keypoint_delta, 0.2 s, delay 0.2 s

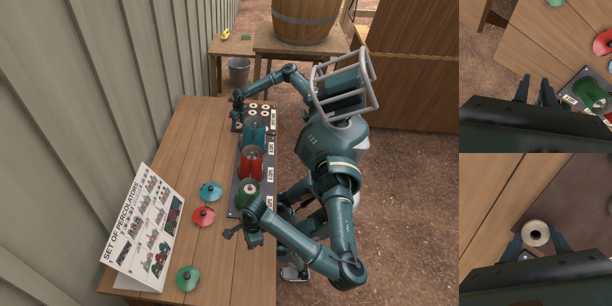R 54 1078 1279, 0 100 0, 68 0 74, 55. L 69 881 426, -1 100 0, -25 0 97, 24. Base. Camera 1103, 0 72 69, 100 0 0

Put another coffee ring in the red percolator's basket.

R491429463504500503497500496 L500500500499500504501500495 B500500500
